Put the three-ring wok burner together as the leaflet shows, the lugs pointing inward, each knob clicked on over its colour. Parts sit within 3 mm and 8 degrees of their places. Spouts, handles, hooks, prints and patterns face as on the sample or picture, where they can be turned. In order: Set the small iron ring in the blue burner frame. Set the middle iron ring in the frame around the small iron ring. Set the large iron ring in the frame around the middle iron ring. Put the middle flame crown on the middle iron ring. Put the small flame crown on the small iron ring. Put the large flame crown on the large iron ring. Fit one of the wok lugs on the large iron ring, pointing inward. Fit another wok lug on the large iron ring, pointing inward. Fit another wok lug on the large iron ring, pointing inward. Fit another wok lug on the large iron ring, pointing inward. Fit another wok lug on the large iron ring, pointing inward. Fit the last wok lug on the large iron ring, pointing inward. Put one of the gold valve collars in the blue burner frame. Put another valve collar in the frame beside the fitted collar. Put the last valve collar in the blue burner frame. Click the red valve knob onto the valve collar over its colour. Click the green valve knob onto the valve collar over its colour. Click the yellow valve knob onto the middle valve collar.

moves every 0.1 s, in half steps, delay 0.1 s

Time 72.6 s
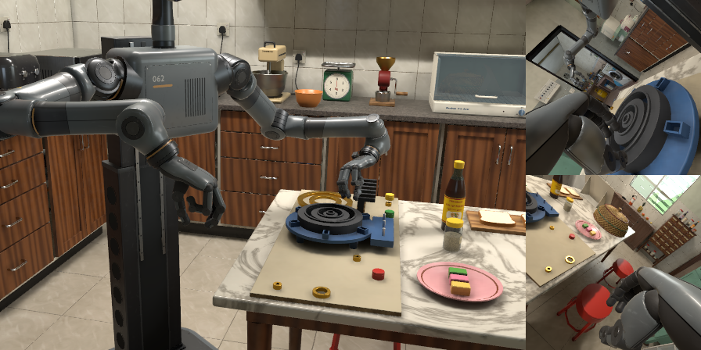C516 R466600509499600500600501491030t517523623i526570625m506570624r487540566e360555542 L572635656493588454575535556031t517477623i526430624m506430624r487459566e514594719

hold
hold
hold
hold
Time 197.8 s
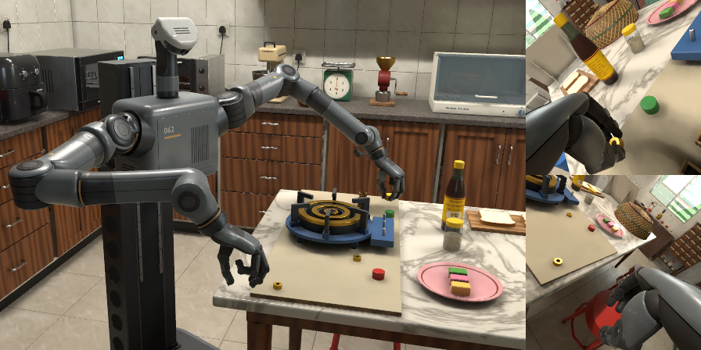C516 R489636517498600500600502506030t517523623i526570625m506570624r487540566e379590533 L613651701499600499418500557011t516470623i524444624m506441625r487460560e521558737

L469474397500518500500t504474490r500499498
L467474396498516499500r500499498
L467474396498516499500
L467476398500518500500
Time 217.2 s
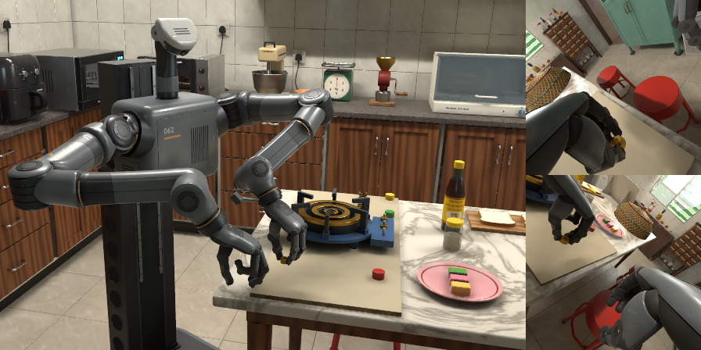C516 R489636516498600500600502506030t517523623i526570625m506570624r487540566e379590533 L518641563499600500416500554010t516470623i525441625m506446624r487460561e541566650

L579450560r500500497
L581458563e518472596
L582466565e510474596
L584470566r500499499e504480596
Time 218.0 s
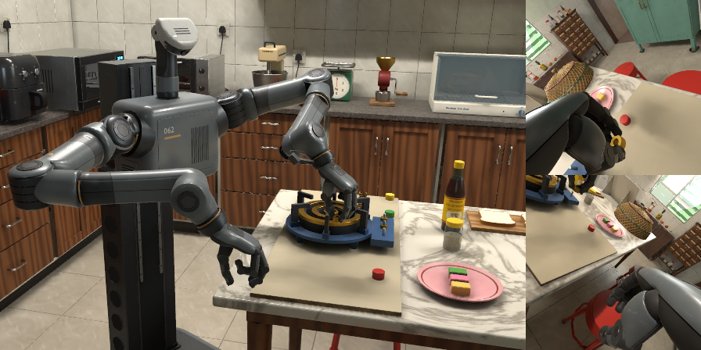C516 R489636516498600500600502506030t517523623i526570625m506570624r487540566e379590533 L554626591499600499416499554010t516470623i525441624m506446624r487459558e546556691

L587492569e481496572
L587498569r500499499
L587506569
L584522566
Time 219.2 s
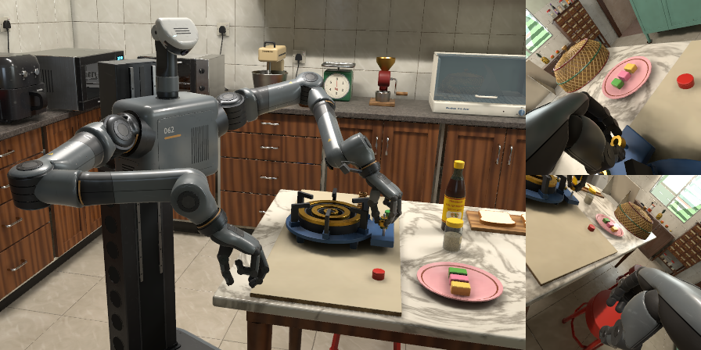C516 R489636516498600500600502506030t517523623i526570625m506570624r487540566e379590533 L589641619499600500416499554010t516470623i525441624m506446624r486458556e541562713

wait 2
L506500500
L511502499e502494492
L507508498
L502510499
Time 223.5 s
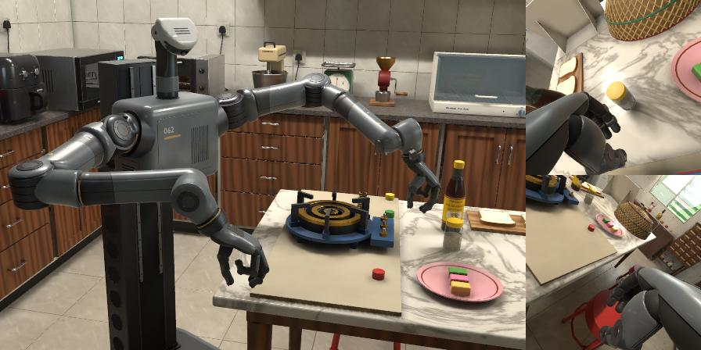C516 R489636516498600500600502506030t517523623i526570625m506570624r487540566e379590533 L619635634471596495405471489025t517474623i525432625m506432625r487460567e546561698

L530512518498480506500
L516516510499490504500
hold
L502502501501498498500
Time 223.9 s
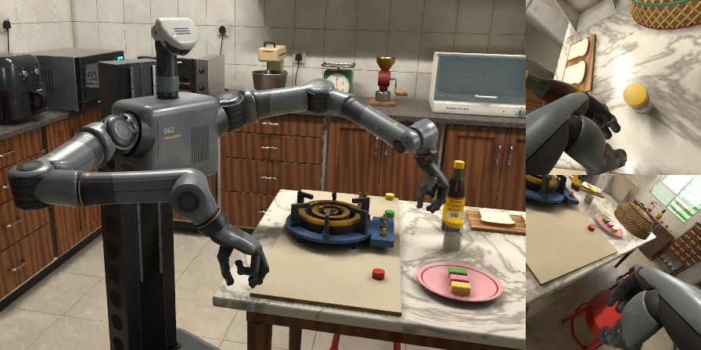C516 R489636516498600500600502506030t517523623i526570625m506570624r487540566e379590533 L626637638466593489410464474025t517474623i525432625m506432625r487460567e548565692

hold
L500500500500500500500
hold
hold
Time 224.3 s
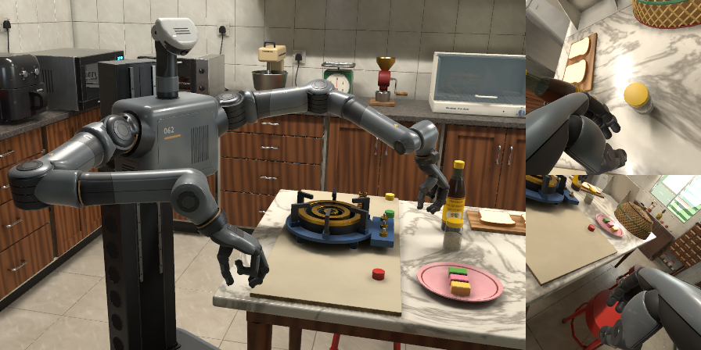C516 R489636516498600500600502506030t517523623i526570625m506570624r487540566e379590533 L626637638467594489411465473025t517474623i525432625m506432625r487460567e548565691

L494488492501504498500t500503500i500497500m500497500
L486480482501508496500t500509500i501491500m500491500
L469484461502518494500t500514500i501486500m500486500
L452498438502528492500t500513500i501487500m500487500e498486501
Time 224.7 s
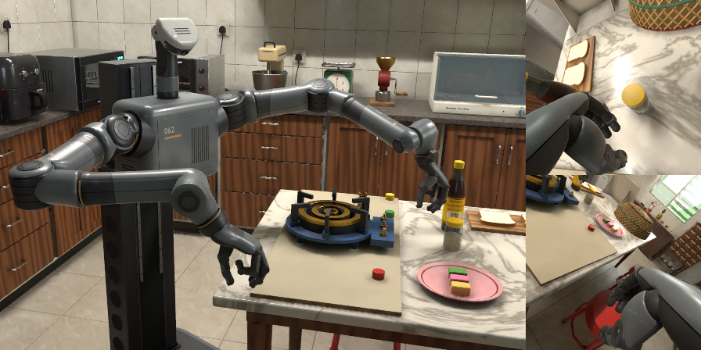C516 R489636516498600500600502506030t517523623i526570625m506570624r487540566e379590533 L625635636467594490409466475032t517477623i526429625m506429625r487460567e548564692

L442510421501534488500e499488498
L436518413500538485500m500497500e500492494
L432522412499540487500e501498488
L432520412499540487500e503502482
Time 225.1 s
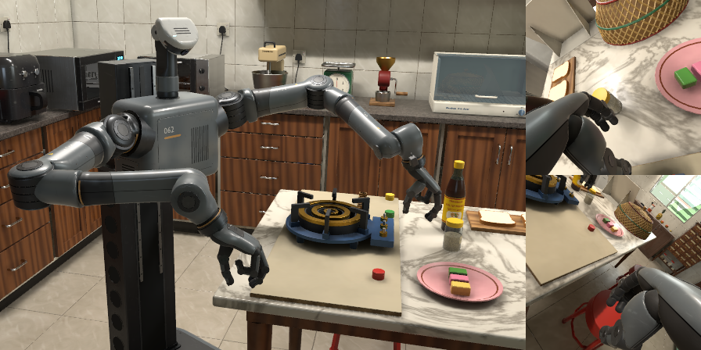C516 R489636516498600500600502506030t517523623i526570625m506570624r487540566e379590533 L613637621474597498403474498056t517490623i527417625m506416625r487460567e547561692

L432520412497540487500e503506480
L432520414495540486500e504510476
L432520414495540488500e503510472
L434520414495540488500e503510466
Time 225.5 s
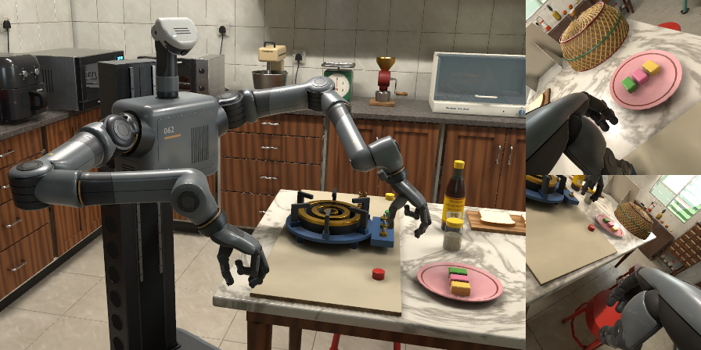C516 R489636516498600500600502506030t517523623i526570625m506570624r487540566e379590533 L599641602485599504405484527057t516490623i527416625m506416625r487460567e548562687

L436520415493540488500
L435522417492540490500
L439524424492536492500
L449526435492530492500
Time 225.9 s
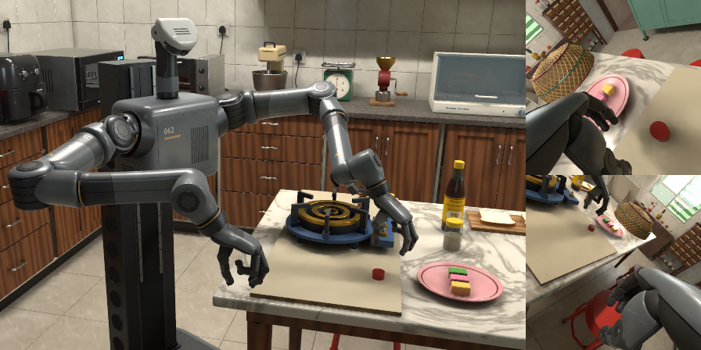C516 R489636516498600500600502506030t517523623i526570625m506570624r487540566e379590533 L585646583494600503417494555057t516490623i527416625m506416625r487460567e548566680

L468528458495520495500e500520475
L483526479497510497500e500512485
L496514493
L500504500
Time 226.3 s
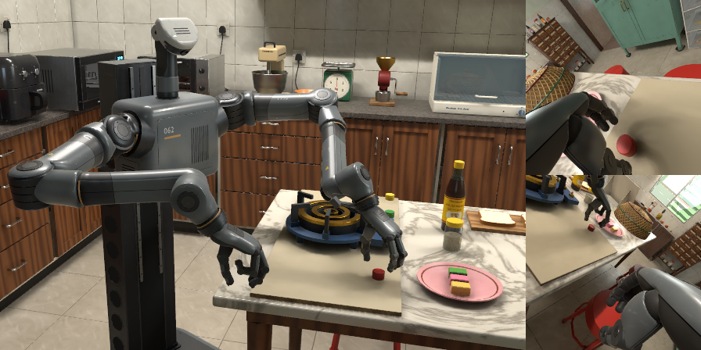C516 R489636516498600500600502506030t517523623i526570625m506570624r487540566e379590533 L577652573499600500426500568057t517490623i527416625m506416625r487460567e549570674

hold
L500500500
L501502498t500496500i500503500m500503500
L501514498500502500500t500490500i499509500m500509500
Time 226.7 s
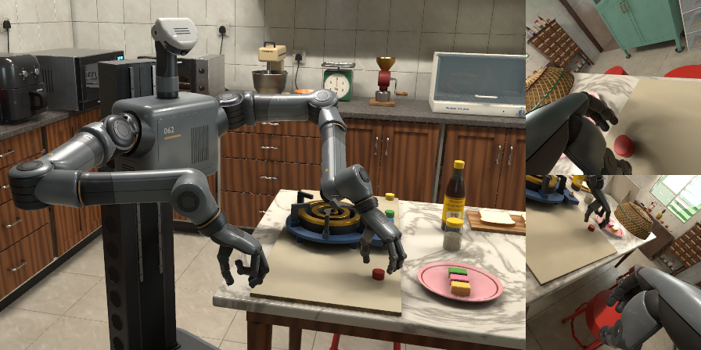C516 R489636516498600500600502506030t517523623i526570625m506570624r487540566e379590533 L577652573499600499426500568057t517490623i527416625m506416625r487460567e549570674

L500524500t500487500i499512500m500512500
L500530500t500489500i499512500m500512500
L498526499t500490500i499512500m500512500
L498514499t500491500i499512500m500512500
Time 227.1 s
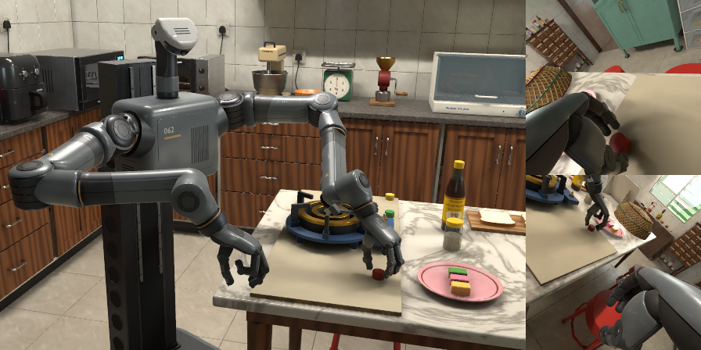C516 R489636516498600500600502506030t517523623i526570625m506570624r487540566e379590533 L578657573499600499427500568034t517479623i526428625m506428625r487460567e549573673

Lt500491500i500505500m500506500
Lt501495499i500503499m500502499
L499502502t503480493i499509496m500508495r500500497
Lt504468487i499516494m500515492
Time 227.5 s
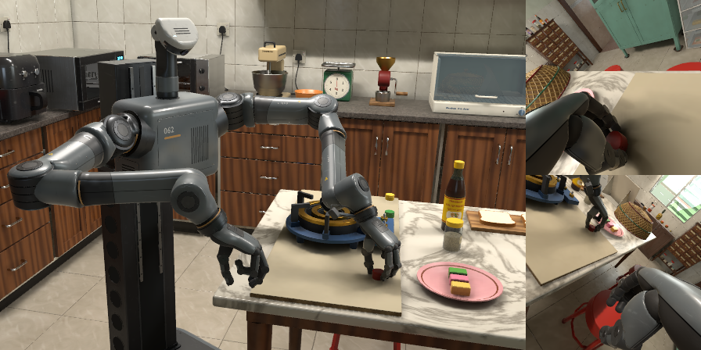C516 R489636516498600500600502506030t517523623i526570625m506570624r487540566e379590533 L577658573499600499427500568025t516475624i525433625m506434625r487460567e549574673

Lt504466486i499518494m500517492r500500497
Lt504465485i498520493m500518492r500500497
Lt504472490i499517495m500515494r500500497
Lt504476492i499515496m500513495r500500497
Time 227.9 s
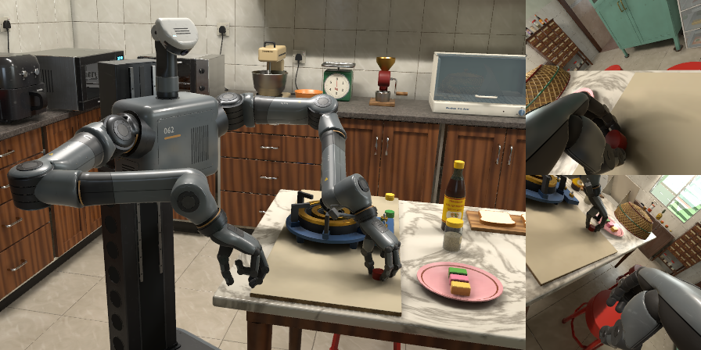C516 R489636516498600500600502506030t517523623i526570625m506570624r487540566e379590533 L577658573499600499427500568021t516472623i525434624m506435624r487460563e549574673

Lr500500497
hold
Lr500499497
hold
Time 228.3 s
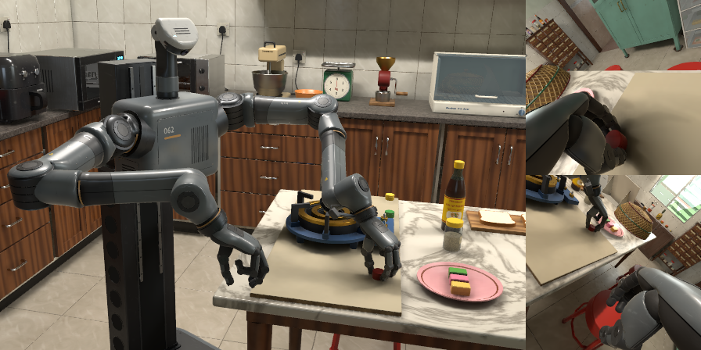C516 R489636516498600500600502506030t517523623i526570625m506570624r487540566e379590533 L577658573499600499427500568022t516473623i525434625m506435624r487460559e549574673

hold
L501486502r500499499
L502470507
L507456527
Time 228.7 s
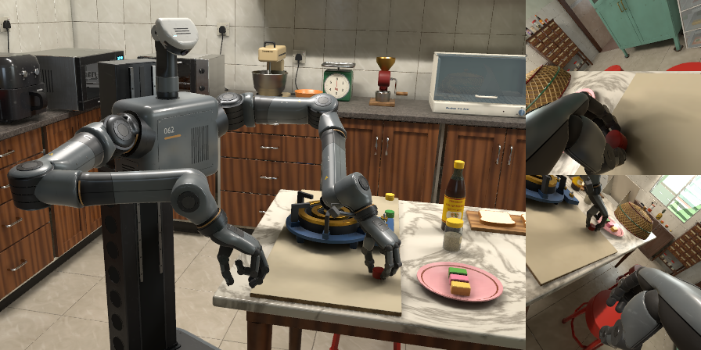C516 R489636516498600500600502506030t517523623i526570625m506570624r487540566e379590533 L578656573499600499427500568022t516473623i525434625m506435624r487458557e549574673

L515450552e500460554
L521448576e497458574
L525454592t503474491i499516495m500514495r500499499e492462585
L526458596501500502500t504471489i499518494m500516494e486464585
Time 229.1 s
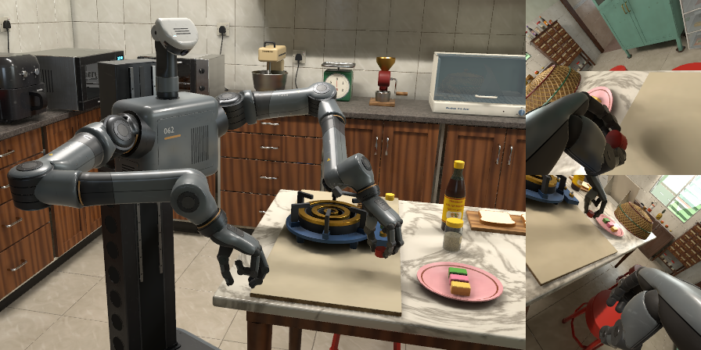C516 R489636516498600500600502506030t517523623i526570625m506570624r487540566e379590533 L581646586500600499427500568022t516473623i525434625m506435624r487458557e549566684

L526460596t504467487i498520493m500517493
L527462594t505466486i498521493m500518492
L527470594
L522486580500500500500
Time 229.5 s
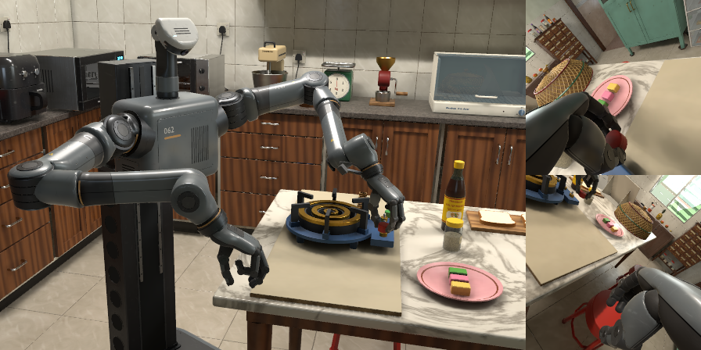C516 R489636516498600500600502506030t517523623i526570625m506570624r487540566e379590533 L587638606499600499427500568021t516473623i525434625m506435625r486457556e544560703

L518506565t505469487i498519493m500516492
L511520538t504472490i499517494m500514494
L506526516t504476492i499515495m500512495
L501516504
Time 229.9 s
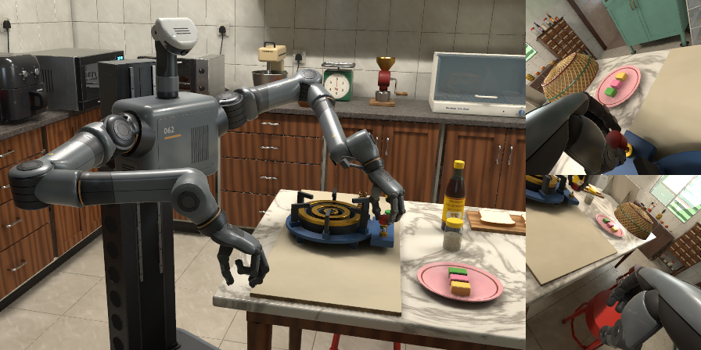C516 R489636517498600500600502506030t517523623i526570625m506570624r487540566e379590533 L590639618499600499427500568022t516473623i525434625m506436625r486457556e540559714

L500506500
hold
hold
L499502502498500501500
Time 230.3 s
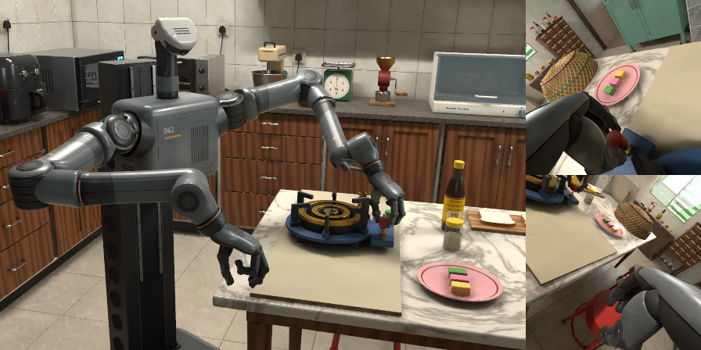C516 R489636516498600500600502506030t517523623i526570625m506570624r487540566e379590533 L590641618499600499427500568022t517473623i525434625m506436625r486457556e540560714

L499504502495500503500
L499506502495500505500
L502508501495500503500
L502510501
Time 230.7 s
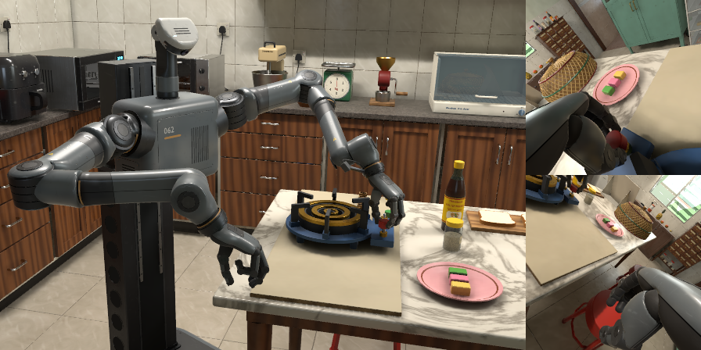C516 R489636516498600500600502506030t517523623i526570625m506570624r487540566e379590533 L590642618497600496427500568022t517473623i525434625m506436625r486457556e540560714

L500510500
L500508500
hold
hold
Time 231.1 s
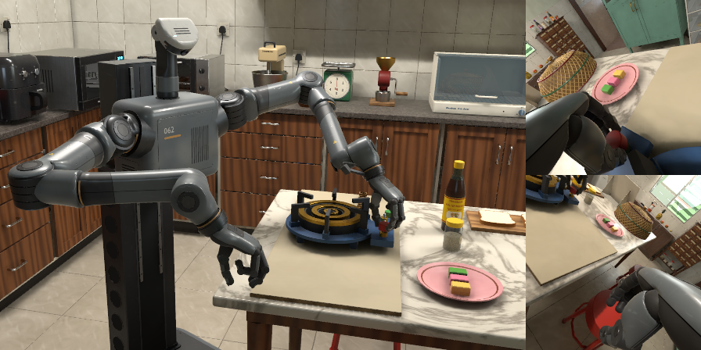C516 R489636516498600500600502506030t517523623i526570625m506570624r487540566e379590533 L590644618497600495427501568022t517473623i525434625m506436625r486457556e540561714

hold
L498498499
L498500499
L500506500
L500514500
L500516500
L500514500
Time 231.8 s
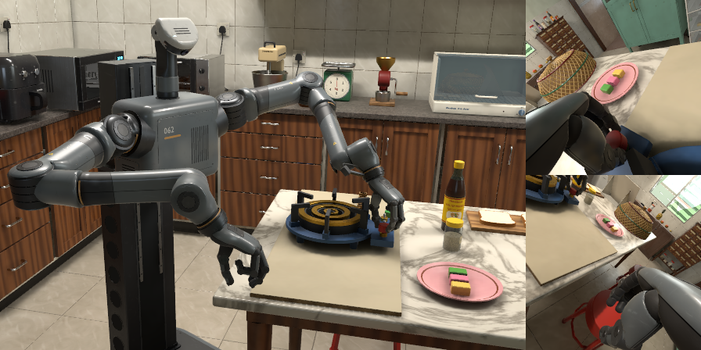C516 R489636516498600500600502506030t517523623i526570625m506570624r487540566e379590533 L590645618497600495427501568022t516473623i525434625m506436625r486457556e541562714

L499520502499500502500t504471490i499516495m500513495
L499524502t504468488i499518494m500515494
L498528501t505465486i498519493m500516493
L498532501
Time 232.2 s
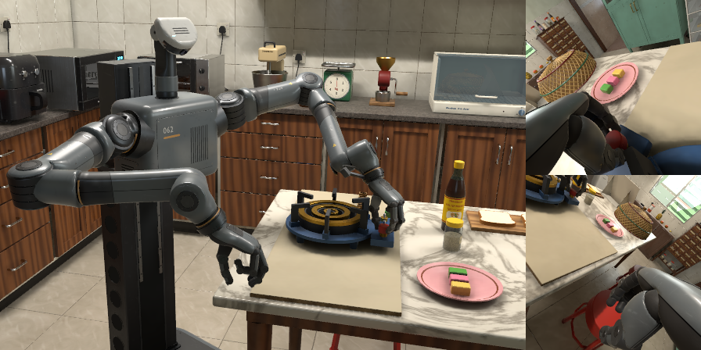C516 R488636517499600500600501506030t517523623i526570625m506570624r487540566e379590533 L590646618497600494427502568022t516474623i525435625m506436624r486457556e541562714

Lm500517492e504502491
hold
L498530501
L498530501
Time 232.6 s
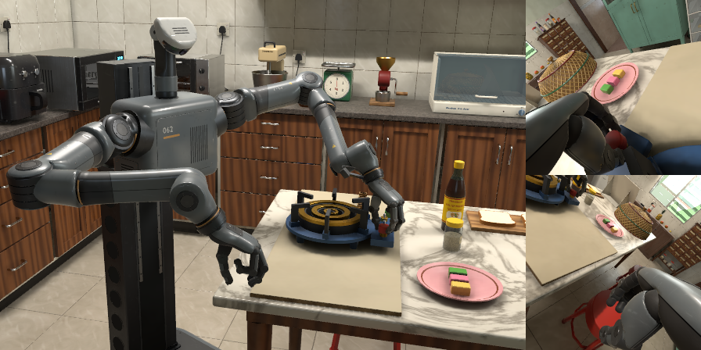C516 R488636517499600500600501506030t517523623i526570625m506570624r487540566e379590533 L590646618498600494427503568021t516474623i525436624m506437624r486457556e541562713

L498528501
L498520501
L498512501
L498504501
L498496501
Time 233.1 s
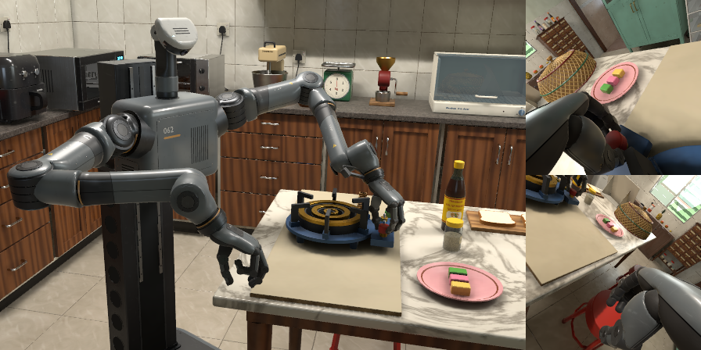C516 R489636516498600500600502506030t517523623i526570625m506570624r487540566e379590533 L590646618497600494427502568021t516474623i525436624m506437624r486457556e541562713

L498496501
L498496501
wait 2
Lt502481495i499510498m500509497
L498498501t499500500i500501500m500501500
R499500502 Lt500501500i500499500m500499500
Lt500501500i500499500m500499500
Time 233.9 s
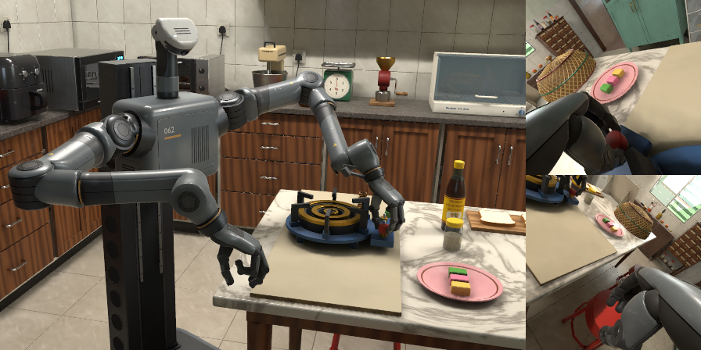C516 R489636516498600500600502506030t517523623i526570625m506570624r487540566e379590533 L590646618497600495427501568023t516475623i525434625m506436624r486457556e541561714

Lt500501499i500498499m500498499
Lt500502500m500498500
Lt501504500i500495500m500494500r500502504
L500492500t501504500i501494500m500493500r500501505
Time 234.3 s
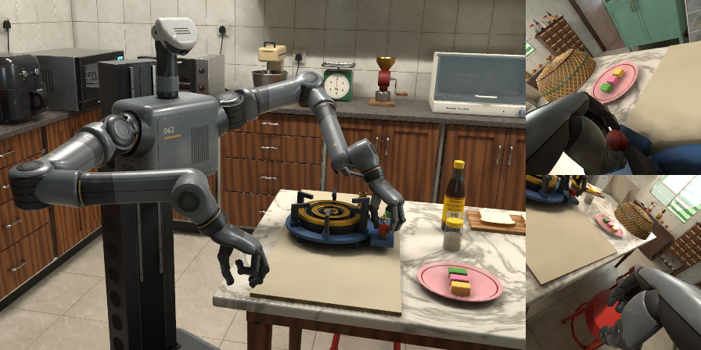C516 R489636517498600500600502506030t517523623i526570625m506570624r487540566e379590533 L590646619496600495427501568029t515477623i526431624m506432624r486457556e541561714

R498500499 L501478498t501508500i501490500m500489500r500501505
L501458502t501511500i501488500m500488500r500501506
L504440516500498500500i501491500r500501505
L511438538502494501500r500501504
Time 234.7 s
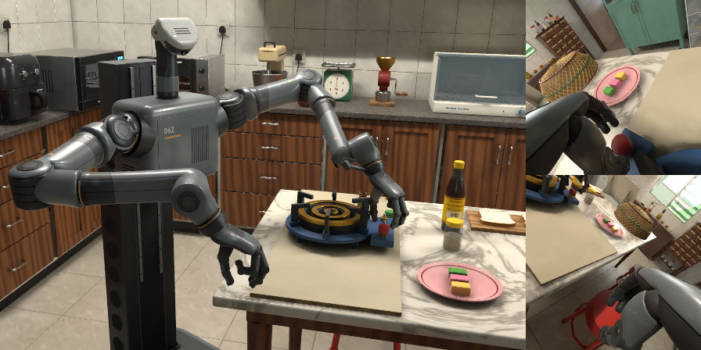C516 R489636516498600500600502506030t517523623i526570625m506570624r487540566e379590533 L590639619496600495427501568050t517486623i527419625m506420624r487459563e540560715

L520450565502488499500t500502500
L528468588502486499500r500500501
L533490602502484501500r500500501
L534504606502482501500
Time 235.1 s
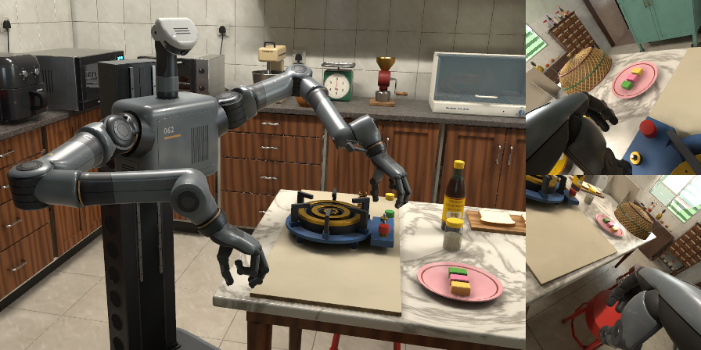C516 R489636516498600500600502506030t517523623i526570625m506570624r487540566e379590533 L595630634497600496421501562057t517490623i527417625m506417624r487460566e533557724

L534512606502482499500
L532518606502484499500
L533526604504484499500
L531532601504484499500
